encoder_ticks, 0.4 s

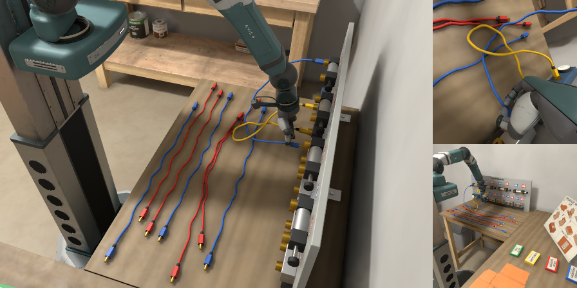R joints -11 72 74 19 -91, 665 85 61, 33 -55 -77, -1 81 -58, 0, tips 17 37 106, 19 54 108, 7 45 63. Torso joints 862. Base. Camera 694 -741 874, -21 67 -71, 95 30 0
1921,2867,2889,2266,1015,0,17,37,106,19,54,108,7,45,63,862,0,0,2048

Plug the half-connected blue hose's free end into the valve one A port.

1922,2876,2869,2278,1013,0,20,53,96,22,38,97,7,45,63,862,0,0,2048
